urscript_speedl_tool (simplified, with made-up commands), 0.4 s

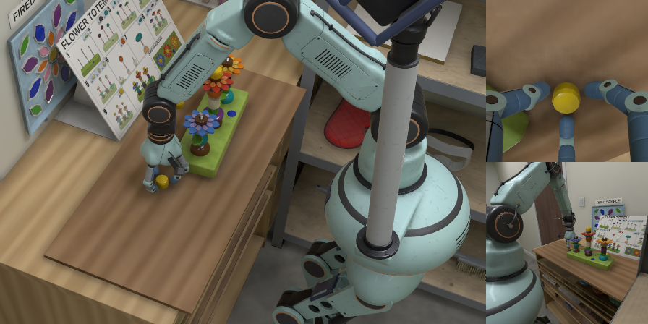R -94 1346 1141, 0 100 0, -100 0 -4, 43, tips 0 -29 146, 26 15 146, -26 15 146. Base. Camera 1378, 6 74 67, 100 -8 0

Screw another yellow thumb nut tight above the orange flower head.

speedl(in_tool([0.000, 0.000, 0.002, 0.00, 0.00, 0.00]), a=5)
rq_move(208)
set_thumb([0.000, 0.028, 0.000])
set_index([-0.023, -0.013, 0.000])
set_middle([0.027, -0.014, 0.000])
set_base([0.000, 0.000, 0.000])
